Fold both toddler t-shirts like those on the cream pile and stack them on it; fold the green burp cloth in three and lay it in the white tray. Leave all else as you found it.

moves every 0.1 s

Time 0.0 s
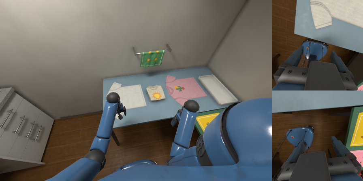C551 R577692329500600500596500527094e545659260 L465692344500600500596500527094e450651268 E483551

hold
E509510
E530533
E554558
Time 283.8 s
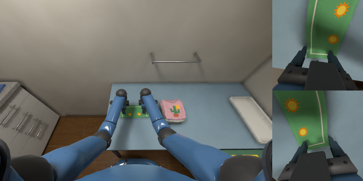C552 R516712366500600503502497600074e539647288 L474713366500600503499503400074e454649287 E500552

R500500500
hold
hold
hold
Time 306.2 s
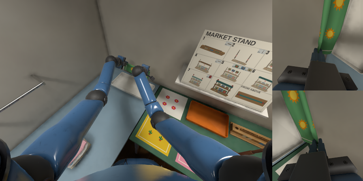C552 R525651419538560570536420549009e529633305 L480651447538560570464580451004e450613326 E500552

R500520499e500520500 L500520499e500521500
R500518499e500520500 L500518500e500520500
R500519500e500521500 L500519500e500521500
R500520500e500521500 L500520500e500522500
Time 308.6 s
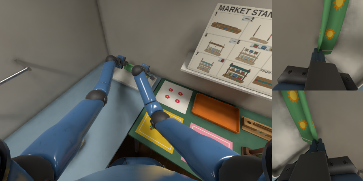C552 R524650420538560570536420548009e529632305 L480650447538560570464580451004e450613326 E500552

R502508501 L501508501500500501500
R502511502499499501500 L501510501
R501513502 L501513501
R500515500499500501500 L500514500499500501500
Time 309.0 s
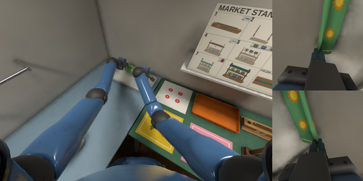C552 R525655420537561570536421550009e530633305 L480655447538561570463579451004e451611327 E500552

R498515496498500501500 L498515496498500501500
R496514492497500502500 L496515493497499502500
R494513489497500502500 L494514490496499502500
R493512488496499502500 L493511488496500502500
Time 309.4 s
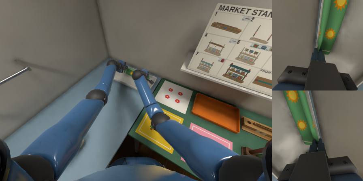C552 R523661417535565567538424553009e530634304 L478662444535565567462576447004e451612326 E500552

R492511487495499503500 L492510487496500503500
R492510487495500503500 L492511486495500503500
R493511487495500503500 L493511487495500503500
R493512488495500503500 L493511488495500503500
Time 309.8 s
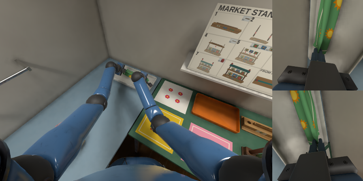C552 R520666411532571562541430559009e530636301 L475666439532571562458570442004e450618323 E500552

R494512488496500502500 L494512488496500503500
R494512488496499502500 L494512489496499503500
R494513489495499503500 L494513489495499503500
R494514490495500503500 L495514490495500503500
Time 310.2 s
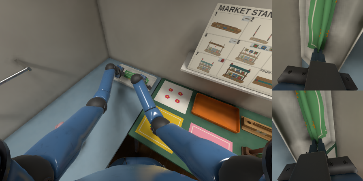C552 R517672407529577557544436563009e530638299 L472672434528577558456564437004e449621321 E500552

R495513492496500503500 L495513492495500503500
R496510494496500503500 L496510493496500502500
R498507496497500502500 L498507495497500501500
R499505497498499501500 L499505497498500501500
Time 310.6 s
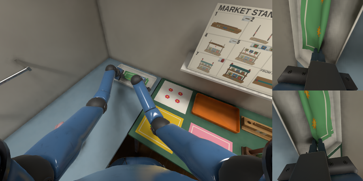C552 R515676404526580554546441567009e530638299 L470677431526580553454559433004e449622320 E500552

R499503498
hold
L500500500
hold
R500499500500501500515 L500500500500500500520
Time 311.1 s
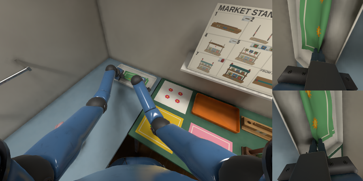C552 R515677404525581553546442567009e530638299 L470677431526581553454559433004e449621321 E500552

hold
hold
hold
hold
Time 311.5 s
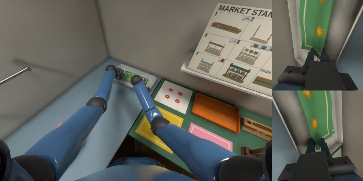C552 R515677404526581553546442567024e530638299 L470677431526581553454559433024e449621321 E500552

hold
hold
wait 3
L499499499
R500498498 L499498498
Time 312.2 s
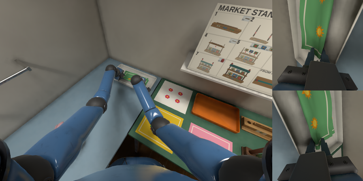C552 R515677404526581553546442567024e530638299 L470677431526581553454559433024e449621321 E500552

R499496497499500500500 L498497497499499501500
R497496496497500501500 L497495496497499502500
R497495495496500503500 L497495495496500502500
R497495494494500504500 L497495494494500503500
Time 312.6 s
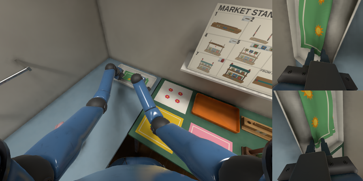C552 R514675402523584549548446570024e530638300 L469675429523584549453554430024e449622320 E500552

R497494494493499504500 L497494494493499504500
R497491494494499504500 L497491495494499504500
R497487495495500503500 L497488494495500503500
R497484495496500502500 L497484495496500502500
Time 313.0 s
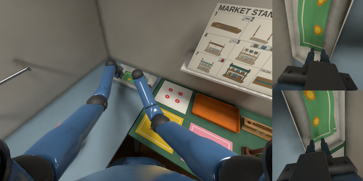C552 R512670400518589542550455574024e530636302 L467671427518589542451545426024e450619322 E500552

R497483495497500502500 L497483495496500502500
R498484496498500501500 L497483496
R498484497 L498484497
R498484497 L498484496
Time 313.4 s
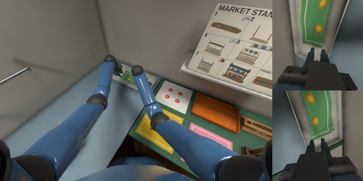C552 R511663398517590540550457575024e529634303 L466663425517590540450542424024e450618323 E500552

R498483497 L498484496
R499486497 L498486497
R499489497 L499489498
R499492498 L500492499
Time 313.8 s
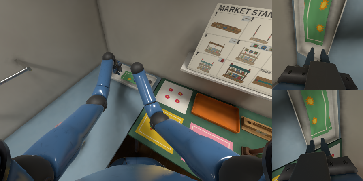C552 R511658397517590540550457575024e528633304 L466658424517590540450542424024e450619322 E500552

R500494499 L500494499
R500497500
L500499500
hold
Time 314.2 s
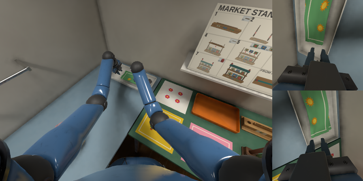C552 R511657397517590540550457575024e528633304 L466657424517590540450542424024e450619322 E500552

hold
R500499500
R500496500e500496500 L500496499e500497500
R500490499e500490500 L500490499e500491500
R500484499e500484500 L500484500e500484500
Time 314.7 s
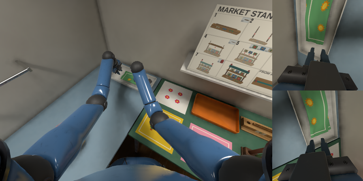C552 R511656397517590540550457575024e528633304 L466657424517590540450542424024e450619322 E500552

R500478499e500480501 L500478500e500480500
R500474500e500478502 L500473499e500478501
R500475500e500478502 L500475499e500479501
R500478499e500479501 L500479500e500480500
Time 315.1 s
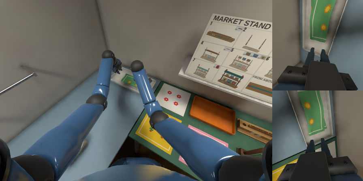C552 R511655397517590540550457575024e528632305 L466655424517590540450542424024e449618323 E500552

R500480500e500480500 L500480500e500480500
R500480500e500480500 L500479500e500480500
R500481499e501481500 L500481500e500480500
R500482499e501481500 L500482500e500480500
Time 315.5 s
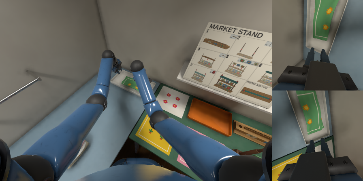C552 R511655397517590540550457575024e528633305 L466655424517590540450542424024e450618323 E500552

R500480500e500480500 L500480499e500480500
R500479500e500479501 L500479499e500480500
R500479500e500480500 L500479500e500480500
R500481499e500481500 L500481500e500480500
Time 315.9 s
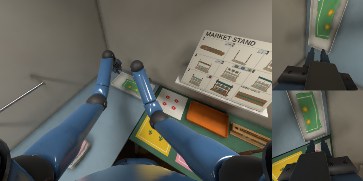C552 R511655397517590540550457575024e528631305 L466655424517590540450542424024e450617323 E500552

R500482499e501481499 L500482500e500481499
R500486500e501482498 L500486499e500482499
R500492500e501488499 L500492499e500489499
hold
